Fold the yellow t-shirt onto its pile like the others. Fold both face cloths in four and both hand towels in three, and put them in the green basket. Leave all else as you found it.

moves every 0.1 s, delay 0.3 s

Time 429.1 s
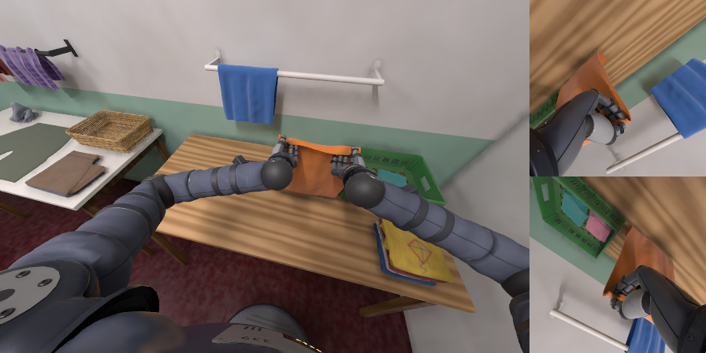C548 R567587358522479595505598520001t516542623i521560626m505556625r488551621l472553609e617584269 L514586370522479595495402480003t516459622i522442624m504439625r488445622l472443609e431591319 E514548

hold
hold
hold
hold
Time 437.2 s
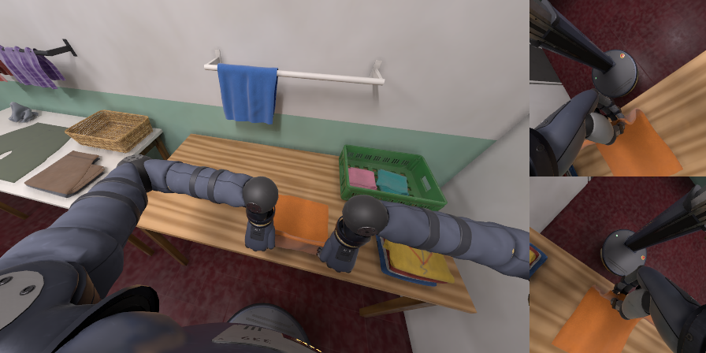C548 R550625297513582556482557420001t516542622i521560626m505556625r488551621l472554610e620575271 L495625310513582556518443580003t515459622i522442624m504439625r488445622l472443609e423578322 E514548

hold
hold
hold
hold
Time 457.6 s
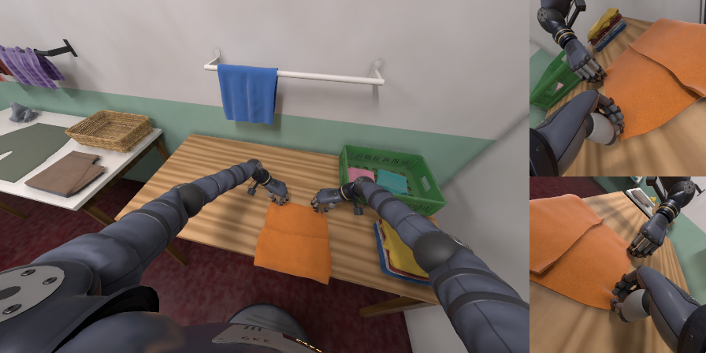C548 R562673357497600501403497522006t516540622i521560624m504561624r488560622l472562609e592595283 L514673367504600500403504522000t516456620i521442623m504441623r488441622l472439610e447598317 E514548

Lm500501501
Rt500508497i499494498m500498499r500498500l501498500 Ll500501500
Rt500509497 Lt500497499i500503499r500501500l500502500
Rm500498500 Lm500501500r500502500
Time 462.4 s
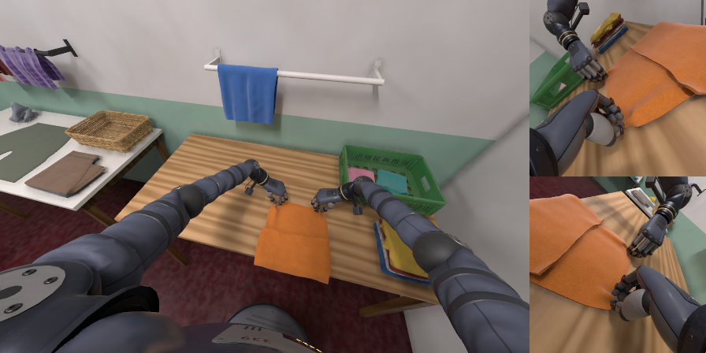C548 R562673357497600501403497522003t516540622i521559625m504557624r488555622l473557609e592595283 L513674367508600498403508522003t516459621i521443624m504439624r488441621l473439610e447598317 E514548

L500505500i500503499m500502500
L500505500t501495499r500501500
Li499503500m500502500l500501500
Lr500501500
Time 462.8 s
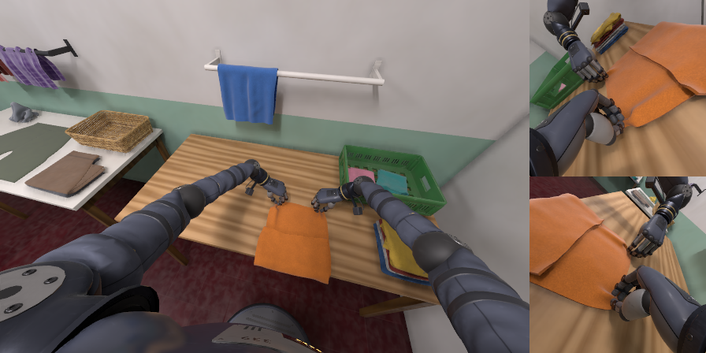C548 R562673357497600501403497522003t516540622i521559625m504557624r488555622l473557609e593595284 L513674367508600498403508522000t516458621i521445623m505441624r488444621l473442610e447598317 E514548

Lt501494498i500504499m500502500r500501500l500502500
Li500504499m500503500r500502500
hold
Lt501494498
R500503500500500500500 L499504500500500500500t501493498i500504499r500501500l500501500
R499501499501500500500 L498502499501500500500m500503499
R499498498502500499500 L498499499503500501500t501493498r500501500l500501500
R500495498503500499500 L499496498504500502500i499505498m500503499r500501500l500501500
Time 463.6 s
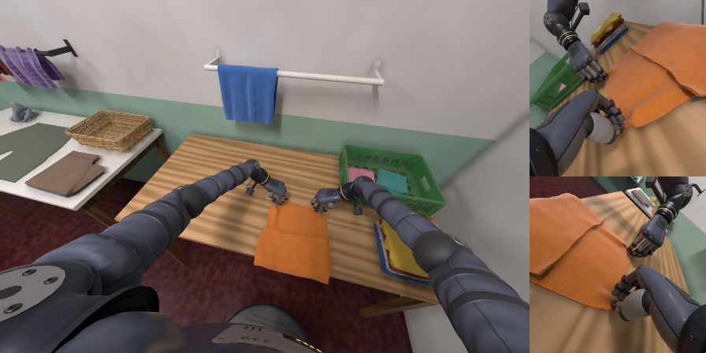C548 R562673357497600501403497522002t516540622i521559625m504557624r488555622l473557609e593595283 L513673367508600498403508522000t515458622i521446624m504443624r488446621l473444610e447598317 E514548

R500494497504500499500i500492498 L499494497504500501500t501495498m500502500r500501500l500502500
R500492497504500499500m500499500 L500492496503500500500r500501500
R500492497503500499500r500499500l500499500 L500492497503500501500i500506498r500501500
R499493498503500500500t500509497m500499500 L500492498504500501500t500506503i500500501m500500501r500503500l500504500
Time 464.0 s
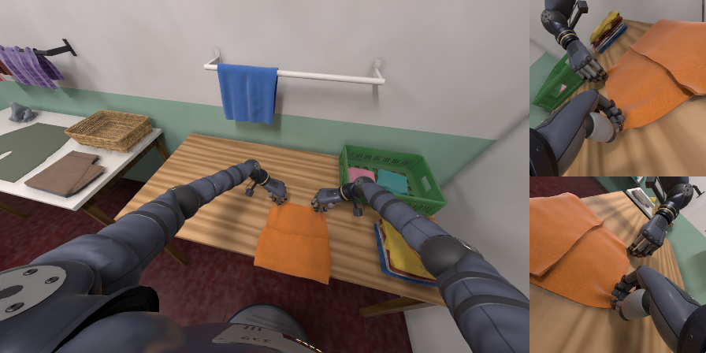C548 R561671356498600505403497522001t516541622i521559625m504557624r488555622l473557609e598595279 L513672366507600503403506523000t515454621i521446624m504445624r488447621l473445610e441599315 E514548

Lt500505503i500502501m500502501r500505500l500505500
R500499500m500499500 Lt501503503i500503501m500503501r500501500l500500499
R500500500m500498500r500499500l500499500 L500500500t501499501i500504500m500504500r500499500
Rt500510496i499492497 Lt501499500i500502499m499500500l500497500
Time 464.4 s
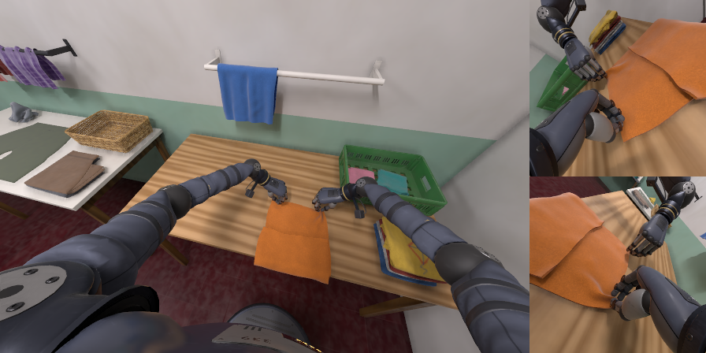C548 R561668355498600510402496522001t516541622i521558625m504556624r488554622l473556609e602595276 L513669366506600508403504523000t514457622i521446625m504446625r488450622l472448610e436598315 E514548

Ri499491497 L500499500499500500500t501500499i500500499m500498500r500498500l500497500
L500499500498500500500m500498500r500498500
L501499500497500500500t500508500i500491500m500491500r500489500l500492500
L502499501495500500500t500508501i500492500m500493500r500495500
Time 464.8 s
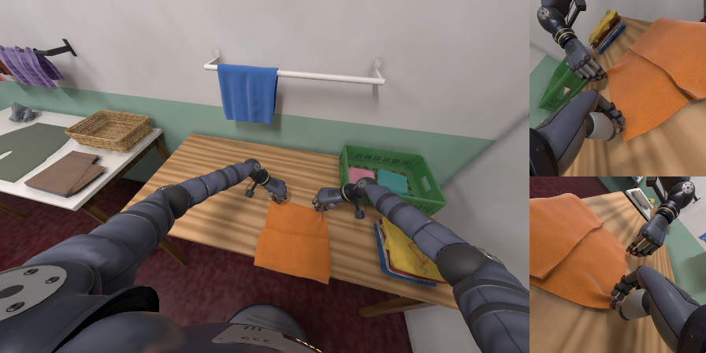C548 R561668355498600510403496522000t516541622i521558625m504555624r488553622l473555609e602595276 L513669365506600508403504523000t515459624i521448626m504448625r488450622l473447609e437598315 E514548

L501499501495500501500t500510501i500490500m500491500r500491500l500491500
L501500500496500501500t500507500i500493500m500494500r500496500l499493500
L501501500t500508500i500492500m500492500r500490500l500491500
L501501501t500504500i500496500m500496500r500493500l500495500
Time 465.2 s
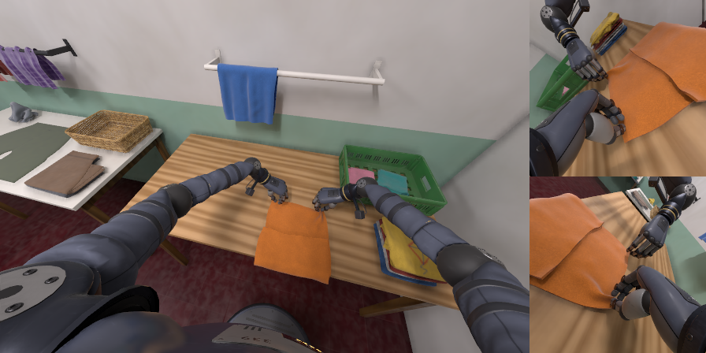C548 R561668355498600510403496522000t516541622i521558625m504555624r488553622l473555609e602595276 L513668366506600502403505522010t515466624i521440625m504440625r488442622l473440609e440597316 E514548

L500502502t500507500i500494500m500493500r500490500l500492500
L501503502t500502500i500498500m500497500r500496500l500498500
L501503501t500509500i500492500m500492500r500492500l500491500
L501503501t500502500i500498500m500498500r500499500l500498500
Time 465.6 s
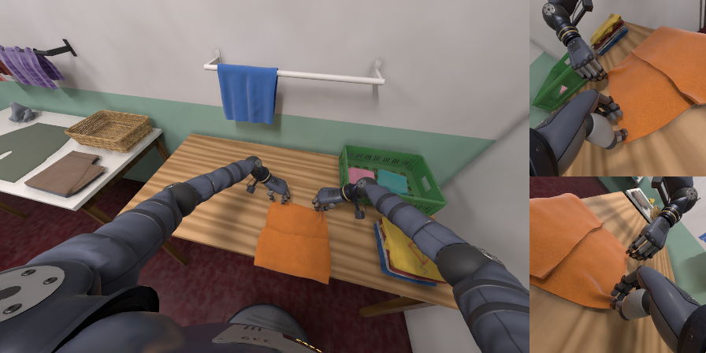C548 R561668355498600510403496522000t516541622i521558625m504555624r488553622l473555609e602595276 L513669366505600499403505522026t515473624i521432625m504433625r488432622l473431609e442597317 E514548

L500503501t500509500i500492500m500492500r500492500l500492500
L500503500t500506500i500495500
L500503500r500495500l500495500
L500503500
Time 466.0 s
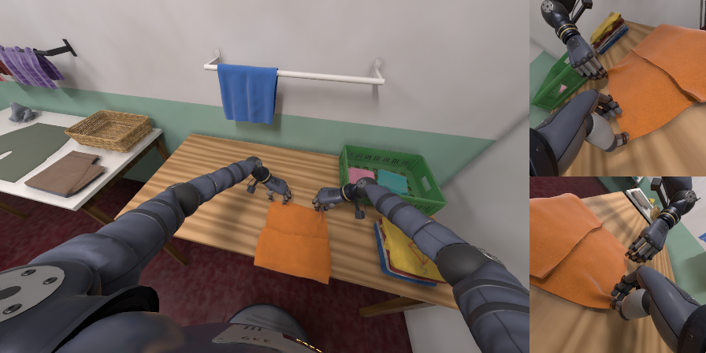C548 R561668355498600510402496522000t516541622i521558625m504555624r488553622l473555609e602595276 L514670366505600499403505522038t515480624i521426625m504426625r488426622l472424609e444597317 E514548

L500503500
hold
hold
hold
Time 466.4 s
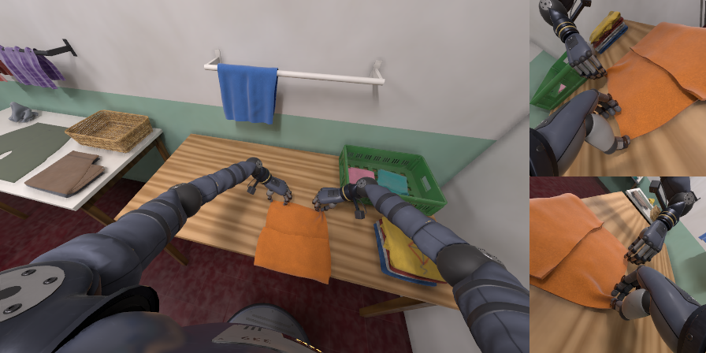C548 R561668355498600510402496522000t516541622i521558625m504555624r488553622l473555609e602595276 L514671366505600499403505522049t515485624i521421625m504420625r487420622l472419609e445598316 E514548

hold
hold
L499500499
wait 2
L502500500499500500500
L505500500
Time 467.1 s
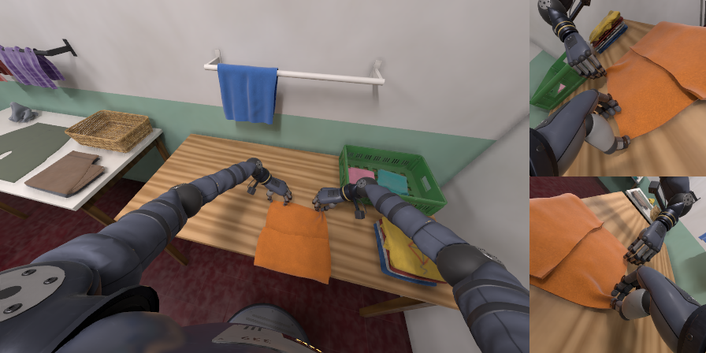C548 R561668355498600510402496522000t516541622i521558625m504555624r488553622l473555609e602595276 L514672366505600499403505522049t515485624i521421625m504420625r487420622l472418609e445598316 E514548

L507500500
L506500500
hold
hold
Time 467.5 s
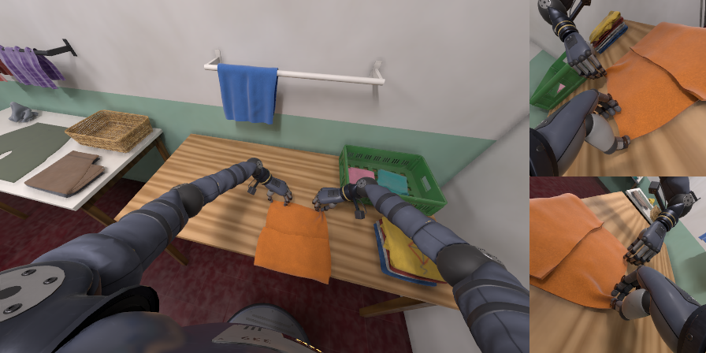C548 R561668355498600510402496522000t516541622i521558625m504555624r488553622l473555609e602595276 L515672366505600498403505522049t515485624i521421625m504420625r487420622l472418609e447598316 E514548

L500500500
hold
hold
L500503500
L500507500
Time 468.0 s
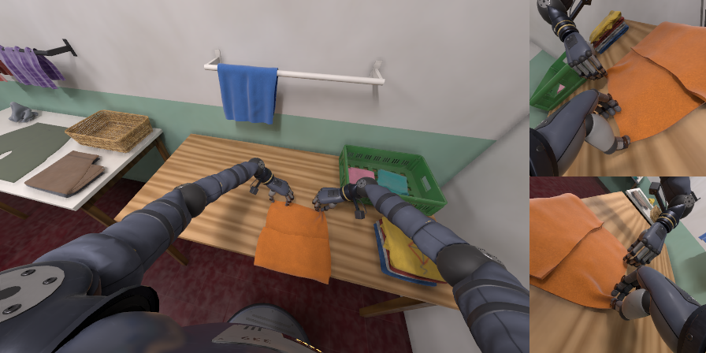C548 R561668355498600510402496522000t516541622i521558625m504555624r488553622l473555609e602595276 L516672366505600498403505522049t515486624i521421625m504420625r487420622l472418609e448598316 E514548

L500507499
L500507499
hold
L499505499t500496500i500502500m500503500r500502500l500502500
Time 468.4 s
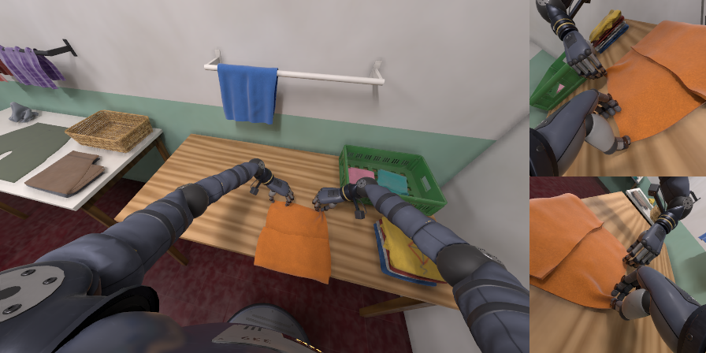C548 R561668355498600510402496522000t516541622i521558625m504555624r488553622l473555609e602595277 L516673367505600499403505522050t515486624i521421625m504420625r487420622l472418609e450598317 E514548

Lt500492500i500503500m500501500r500506500l500505500
Lt501486499i500506500m500502500l500505500
L500505499t501481497i500508499m500503499l500504500
L502505499t501483497i500507499m500504499r500503500l500503500
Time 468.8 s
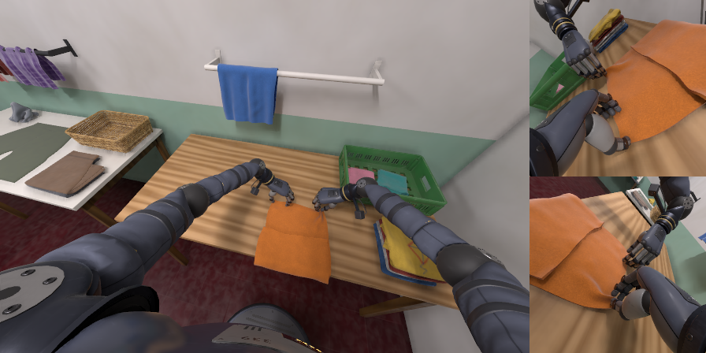C548 R561668355498600510402496522000t516541622i521558625m504555624r488553622l473555609e602595277 L517673367504600499403504522049t515486624i521423625m504422625r487423622l472421609e450598317 E514548

L502504499t501487498i500506499m500506500r500504500l500504500
Lt501493499i500506499m500505500r500505500l500505500
L500503499t500495500m500505500r500504500l500505500
L500504499t500496500i500505500m500504500r500504500l500504500
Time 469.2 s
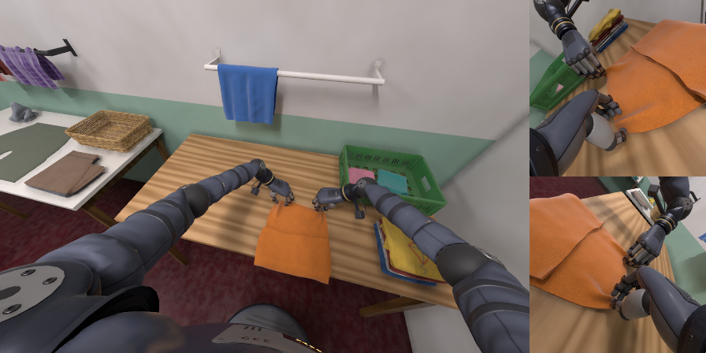C548 R561668355498600510402496522000t516541622i521558625m504555624r488553622l473555609e602595276 L517673367505600499403505522024t516468622i521430624m504426624r487428622l472426609e450598316 E514548

Rr500499500 L500504499t500496500i500505500m500504500r500504500l500504500
L500504499t500495499i500505500m500504500r500504500l500503500
Lt500495499i500506499m500505500r500504500l500504500
L500505499t500495499r500503500
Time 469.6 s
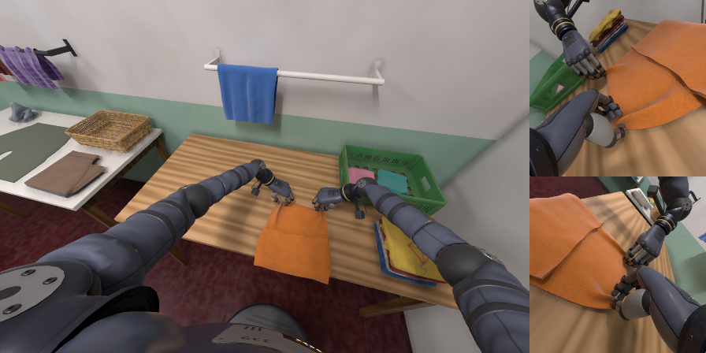C548 R561668355498600510402496522000t516541622i521558625m504555624r488553622l473555609e602595277 L518673367505600499403505522015t516463622i521435624m504431624r488433622l472432609e451598316 E514548

Lt500495499i499506499m500505500r500503500l500503500
L499505499m500504499l500503500
L499505499t500495499i500506499m500504499r500502500
Lm500504499r500502500l500502500
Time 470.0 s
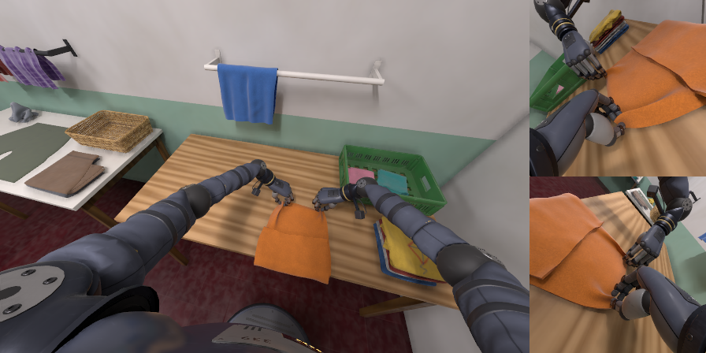C548 R561668355498600510403496522000t516541622i521558625m504555624r488552622l473555609e602595277 L518673366505600499403506522008t516460621i521438624m504435625r488438622l472436609e451598316 E514548

L500505500t500494498i500506498r500502500l500502500
Lm500503500r500502500
L500505499
Li500506499l500501500
Lt500494498r500501500
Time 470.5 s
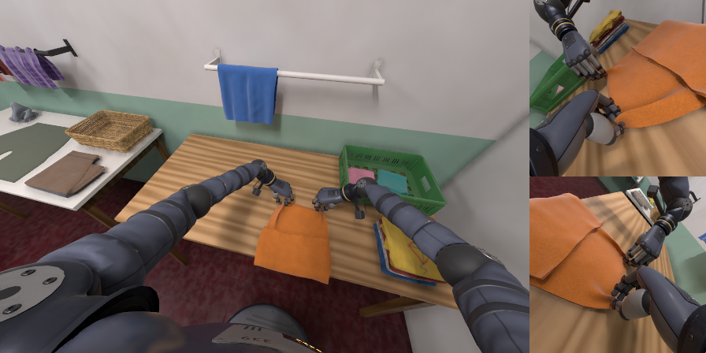C548 R561668355498600510403496522000t516541622i521558625m504555624r488552622l473555609e602595277 L519673366505600499403506522005t516459621i521439624m504438624r488441622l472439609e452598316 E514548

hold
Lt500493498i500506498m500502499r500501500l500501500
hold
Lr500501500
Lm500502500
hold
R500498500501500499500 L499500499502500501500
R500494500503500499500 L498494498505499501500m500503499l500501500
R500490498504500499500 L497486496508499499500t500493497i499507498
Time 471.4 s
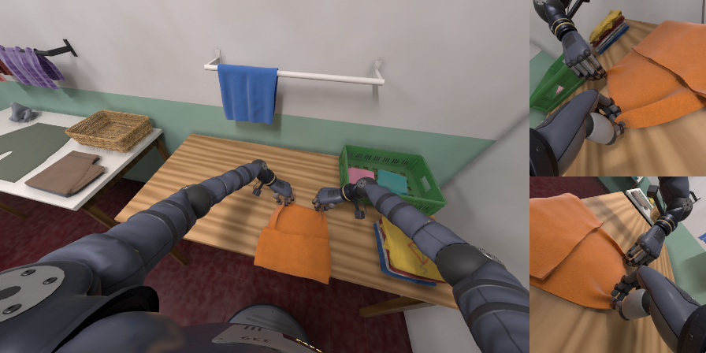C548 R561668355498600510403496522000t516541622i521558625m504555624r488552622l473555609e602595277 L519673366505600499403506522004t517459622i521440624m504439624r488443622l472441609e452598316 E514548

R499487496505500499500 L497479494510500498500
R499486494506500499500 L497477492510500498500r500501500
R500486494506500498500 L498478490510500499500
R499485492508500497500 L497480489511500498500
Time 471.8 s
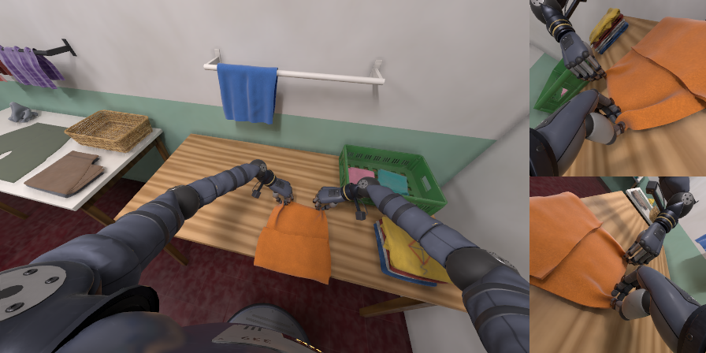C548 R561664354500599515402496522000t516541622i521558625m504555624r488552622l473555609e606594273 L518668365506599510403503522003t516459622i521441624m504440624r488443622l472442609e439599315 E514548

R498483489511500497500 L497481488512500497500
R497482484512500497500 L496481484512500497500
R496482481512500497500 L495482481512500497500e472494494
R495484480512500497500 L495485480512500497500
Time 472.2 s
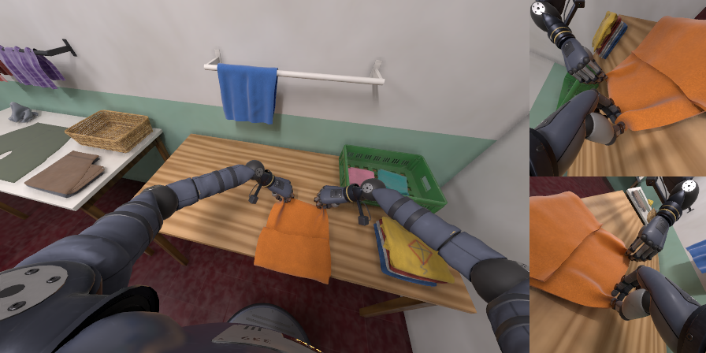C548 R560657351504596528402497521000t516541622i521558625m504555624r488552622l473555609e614591266 L517658360508596527403502522003t516459622i521441624m504440624r488444622l472442609e425597313 E514548

R495487479512500497500 L495487480512500497500
R495491478512499497500 L495490479512500497500
R494493478512499498500 L495493479512500497500
R494494477511500498500 L494495477512500497500
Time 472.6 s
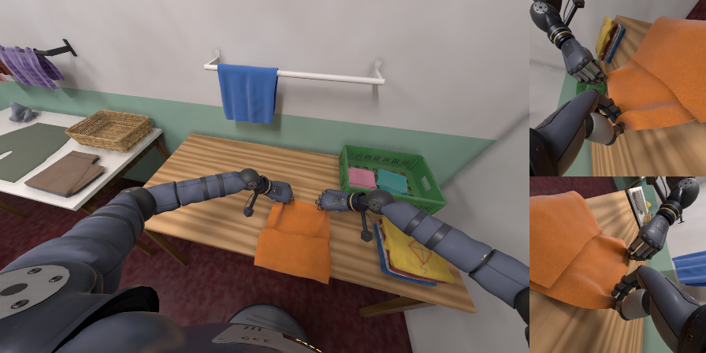C548 R559650343508588546402498521000t516541622i521558625m504555624r488552622l473555609e623589255 L515651353512589545403502523003t516459622i521441624m504440624r488444622l472442609e414596309 E514548

R494496476511500497500 L494496476511500498500
R494497476511500497500 L494496476511500498500
R495498476512500497500 L494498476512500497500
R494499476512500497500 L494499476512500497500
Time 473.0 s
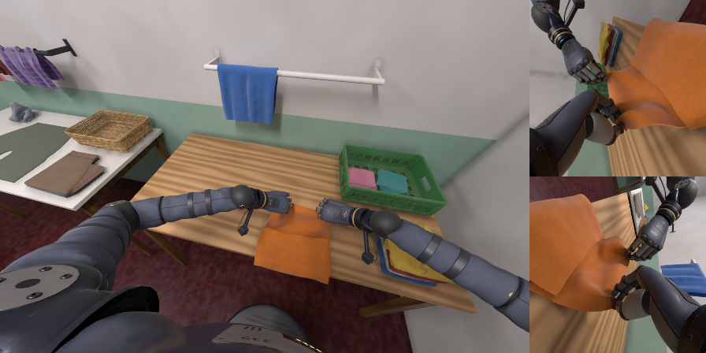C548 R556646333510579561402497520000t516541622i521558625m504555624r488552622l473555609e626590243 L513648343516579560403502523003t516459622i521441624m504440624r488444622l472442609e407601300 E514548

R494501476512500497500 L494501476512500497500
R494504477512500497500 L494504476512500497500
R495507476512500496500 L494506476512500497500t501492498
R494509476513500496500 L494508476513500497500
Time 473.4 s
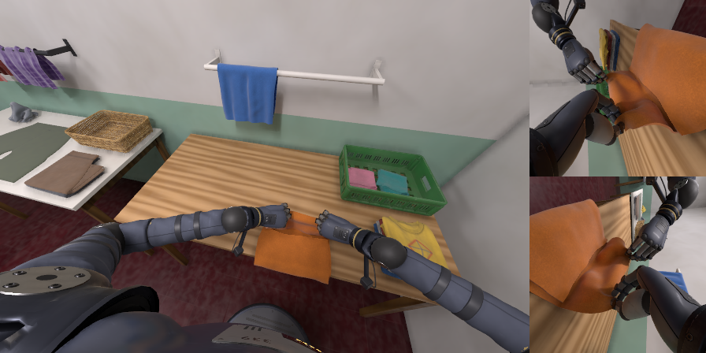C548 R554645323513566574402497520000t516541622i521558625m504555624r488552622l473555609e626596229 L511647333519566573403502523003t516459622i521441624m504440624r488444622l472442609e402608287 E514548

R494510477513500497500 L494511477513500497500
R495512478513500497500 L495512478513500498500t501492497i500507498m501503499l500501500
R495514479512500496500 L495512479513500497500r500501500
R495514481512501496500 L495513481513500497500i500508498
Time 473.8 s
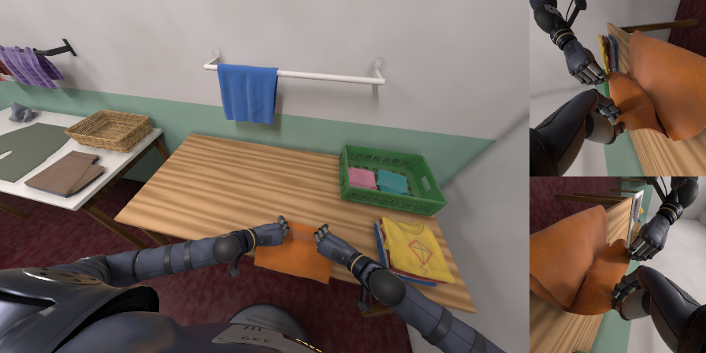C548 R552648313515550585402498519000t516541622i521558625m504555624r488552622l473555609e618604210 L509650322522551583403502524003t516458622i521441625m504440624r488444622l472442609e399615268 E514548

R496513482513501497500 L496513483513500497500m500503499
R496514483513500497500 L497513484513500497500
R496516484512500496500 L497515484513499497500t501491497l500501500
R497517486512500497500 L496517485513499498500
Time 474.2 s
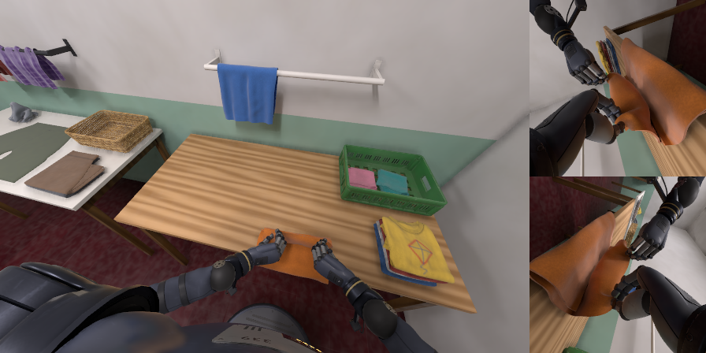C548 R550653305517532593402498519000t515542622i521558625m504555624r488552622l473555609e602612190 L507654314524532591403502525003t516459622i521441625m504440625r488445622l472443609e403621242 E514548

R498516487512501497500 L496518486512500499500m500504499
R498513491510501497500 L497514491509500498500r500501500
R497509496506500498500 L498509496506499498500
R498504499 L499504499503499499500i499508497
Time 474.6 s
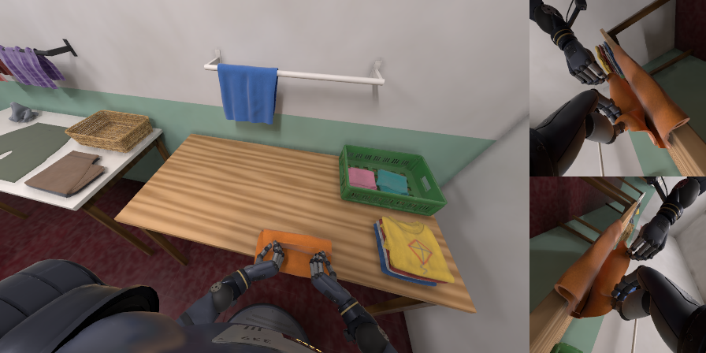C548 R548660299519513597402499519000t515542622i521558625m504555624r488552622l473555609e580616179 L505661308525514596403500525003t516459622i521441625m504440625r488445622l472444609e426621210 E514548

L500500499501500500500t501490496
hold
hold
R500502499502500500500 L500501499501500500500
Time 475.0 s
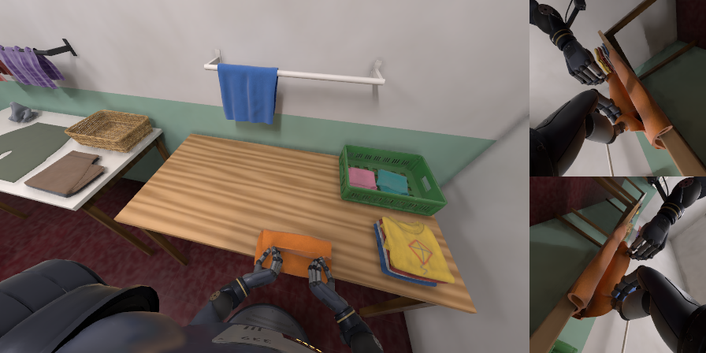C548 R548662297519507598402500519000t515542622i521558625m504555624r488552622l473555609e575617177 L505663306524508597403500524003t516459622i521441625m504441625r488446622l472444609e433621206 E514548

R499504497504500499500 L500503497503500499500
R499507494505500499500 L500505495505501498500e508500498
R499508492506500499500 L499506494506501499500e506500499
R498509492506500498500 L498507494506500499500e506501499
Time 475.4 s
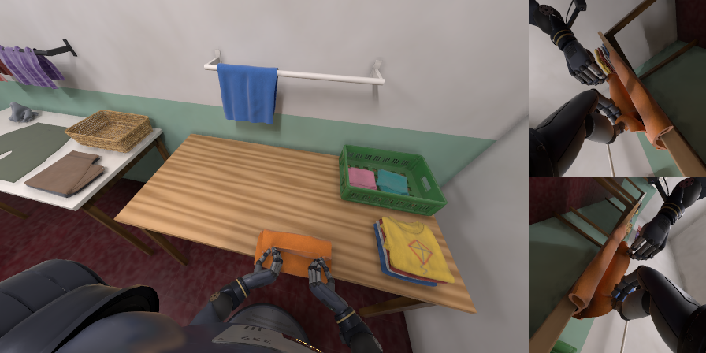C548 R548662296519504598402500519000t515542622i521558625m504555624r488552622l473555609e573618177 L505663305524505597403500524002t516459622i521441625m504441625r488446622l472444609e435621205 E514548

R497509493506501498500 L498507492506500498500e505501500
R498509492505500499500 L499508492506500499500e504501501
R498509492504500499500 L498508493505500499500e503501502
R499507495504500499500 L498507495503500499500e501502503
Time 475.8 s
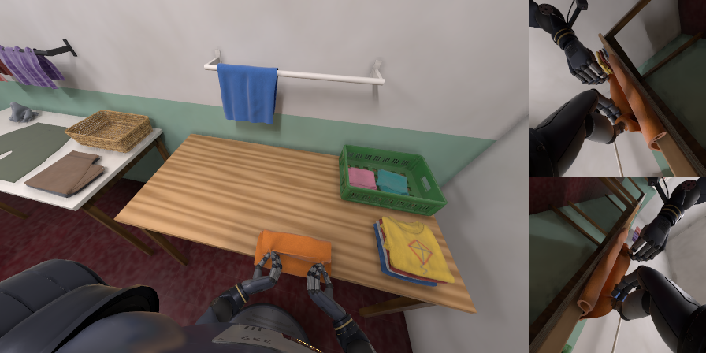C548 R547666293519495598402500519000t515542622i521558625m504555624r488552622l473555609e566619177 L504666302525496597403500525002t516459622i521441625m504441625r488446622l472444609e437621205 E514548

R499504497 L499505496502500499500e499502502
Le499501502
R500500499
hold
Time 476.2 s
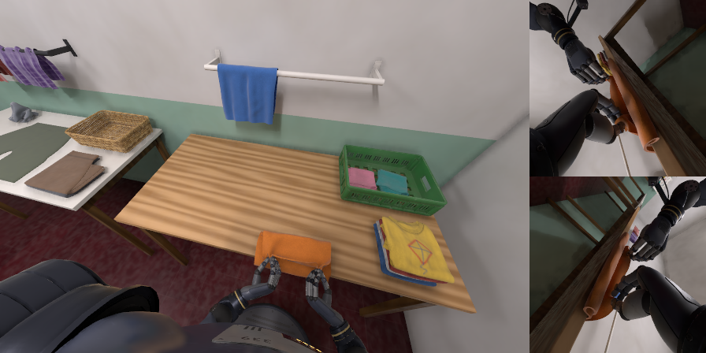C548 R547669290518489598402500519000t515542622i521558625m504555624r488552622l473555609e564620178 L504669300525490596403500525002t516459622i521441625m504441625r488446622l472444609e437621206 E514548

hold
R501500500t501510497 L498500501
R502500500t501505498i500494498m500501500r499503500l500502500 L496500501t500495498i500505498m500502499r500498500l500498500e492501503
R502500500t500495501i500502500m500506501r499508500l499508501 L495500501t500508501i500495500m500494500r500491500l500490500e489501504
R502500499t500491502i500503500r500508500l500507500 L495500501t499510502i500496500m500496500r500491500l500493500e491500503
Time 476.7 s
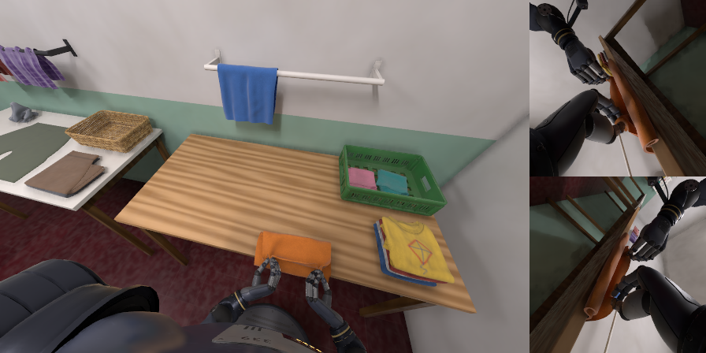C548 R547669290518490598402500519000t515542622i521558625m504555624r488552622l473555609e564620178 L504669300525490596403500526002t516459622i521441625m504441625r488446622l472444609e437622206 E514548

R501500499501500500500t500481502i499512500m500513501r500515500l500510500 L496500501t500519502i500487501m500488501r500486500l500490500e493500503
Rt500485501i500511500l500508500 Lt500520501i500484500m500485500r500486500l500484500e493500503
Rt500491500l500509500 Li500487500r500489500
Ri500502500l500506500 L500500500r500492500l500490500
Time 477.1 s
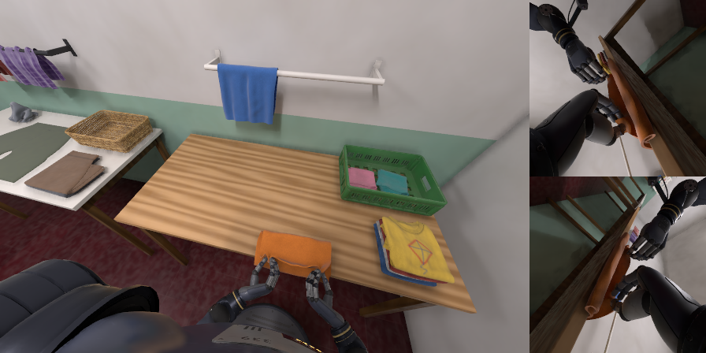C548 R548669290518489598402500519010t515536624i521560625m504561625r487560622l472562609e564620178 L502669300525490596403500525015t515467624i521437625m504436625r488438622l472436609e433622208 E514548

hold
Lr500497500
hold
hold
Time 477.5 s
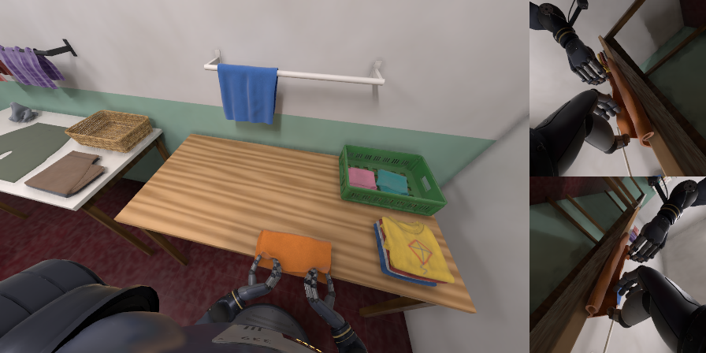C548 R547669290518489598402500519031t515524624i521570625m504570625r487570622l472572609e564620178 L502669300525490596403500525046t515484624i521422625m504422625r488424622l472420610e432622208 E514548

B499500500
B491500500
B479500500
L499499497501500500500 B471500500
B474500499
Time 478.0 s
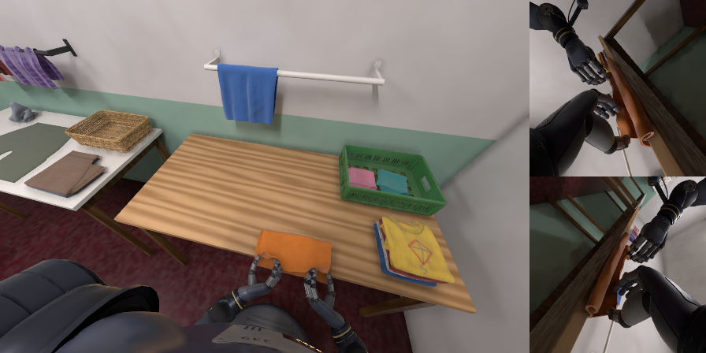C548 R547669289518489598402500519031t515523624i521570625m504570625r487570622l472572609e564620177 L501669300525490596403500525047t515485624i521422625m504422625r488422622l472419610e432622207 E514548

L499499499
hold
R502502507
L501501503
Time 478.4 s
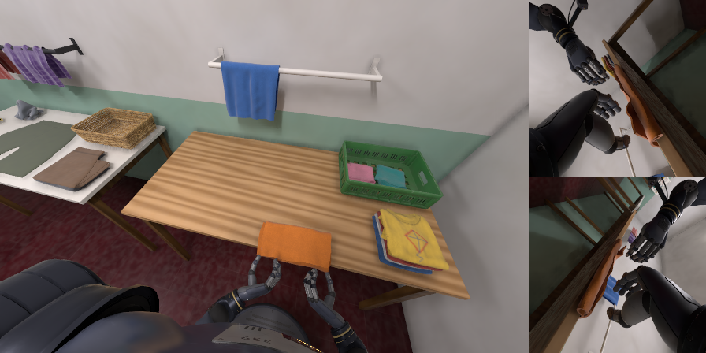C547 R548669291518488598402500519031t515523624i521570625m504570625r487570622l472572609e565620180 L502669301525489596403500525047t515485624i521422625m504422625r488422622l472419610e433622210 E514548

hold
hold
hold
hold
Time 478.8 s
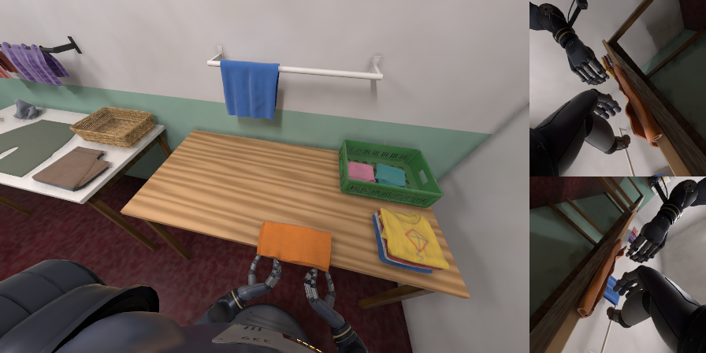C548 R547669289518489598402500519031t515523624i521570625m504570625r487570622l472572609e564620177 L501669300525489596403500525047t515485624i521422625m504422625r488422622l472419610e432622207 E514548

hold
hold
R500500498500500504500t500499500i500501500m500501500r500501500l500501500 L499500498498500497500m500499500r500499500
R500501498500500508500t500497500i500503500m500504500r500504500l500504500 L498501498496500493500t500502500i500498500m500498500r500498500l500498500e496501504
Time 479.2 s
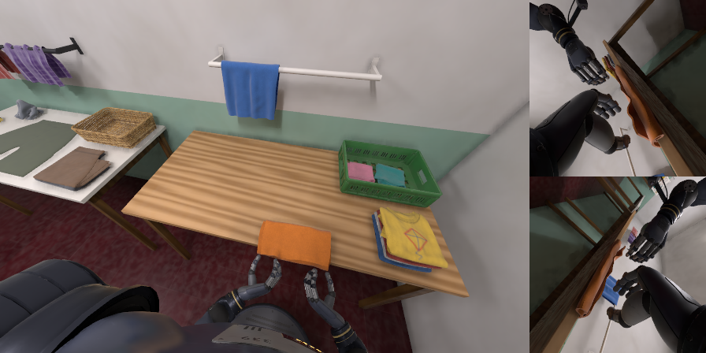C548 R547669289518489598402500519031t515523624i521570625m504570625r487570622l472572609e564620178 L501669300525489596403500525047t515485624i521422625m504422625r488422622l472419610e432622208 E514548

R500502498500500512500l500503500 L498502499495500489500e493502508
R500502498500500515500t500496500i500504500m500504500r500504500l500504500 L497502498493500487500t500503500i500497500m500497500r500497500l500497500e493503509
R500502497499500516500i500503500 L497502497492500486500m500498500r500498500
R500502497499501516500t500496500i500504500m500503500r500503500l500504500 L497502498492499486500t500503500i500497500m500497500r500497500l501498500
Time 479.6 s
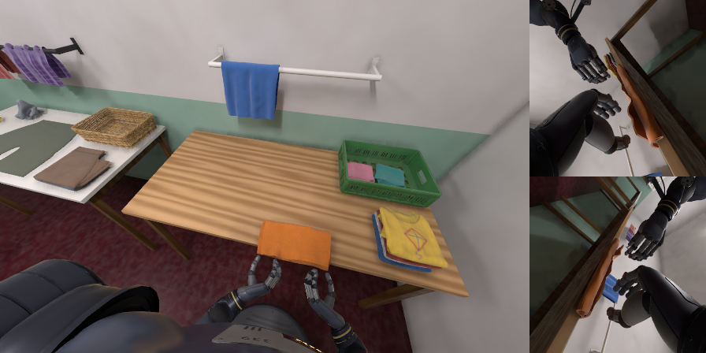C548 R548669289519490598402492518035t515522624i521572625m504572625r487573622l472575609e564621179 L501669300525491597404508525049t515485624i521421625m504421625r487420622l472418610e430623210 E514548

R500502497500501516500i500503500m500503500r500503500 L498501498492499485500t500502500
R501502498500500517500t500496500i500503500m500504500r500504500l500503500e502504505 L498502498492500485500t500503500i500497500m500497500r500497500l500498500
R501502499500500517500t500496500i500503500m500503500l500503500 L497502499492500485500
R501502498500500516500t500496500i500503500m500503500r500503500l500503500 L497502499493499485500t500503500i500497500m500498500r500497500l500497500
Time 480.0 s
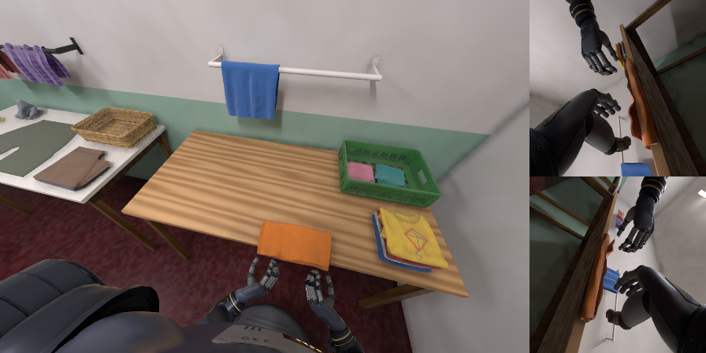C548 R548671288522497598407468520043t515518624i521576625m504576626r487576622l472579609e563622181 L500671299523498597408532522055t515488624i521418625m504418625r487417622l472415610e430623212 E514548

R500502498500501516500t500496500i500504500m500503500r500503500l501504500 L498502499493499486500
R500502499499501516500t500497500m500503500r500504500e503502506 L498502500492500486500t500503500i500497500m500497500r500498500l500498500
R501502500499500517500t500497500i500504500m500504500r500504500l500503500 L498501500492500486500t500502500
R502502500500500517500t500497500i500503500l500503500 L498501500492499486500t500503500i500498500m500497500r500497500l500498499
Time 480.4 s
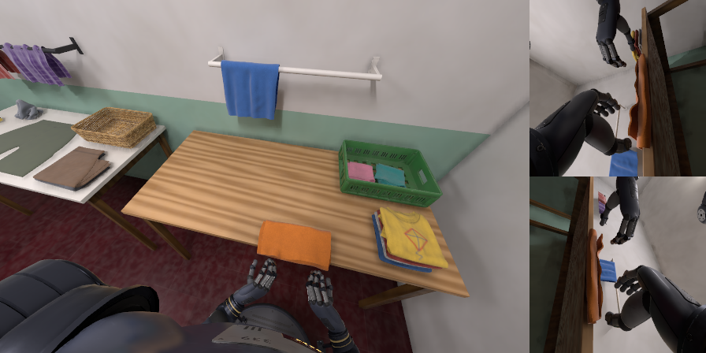C548 R548671287521503598418446520051t515513624i521580625m504580626r487580622l472582609e563623183 L498672298522504597418555517061t515491624i521415625m504415625r487414622l472412609e432625213 E514548

R501502500500500516500t500496500i500504500m500504500r500503500 L498502501492499485500
R501502500500500516500r500503500l500503500 L498502501492500485500t500503500i500497500m500497500r500497500l500496499
R501502500500501516500t500496500i500503500m500503500r500504500l500503499 L497502501492500486500
R501502501499501517500i500503500m500503500 L497502501492500486500t500503500i500497500m500497500r500497500l499495498
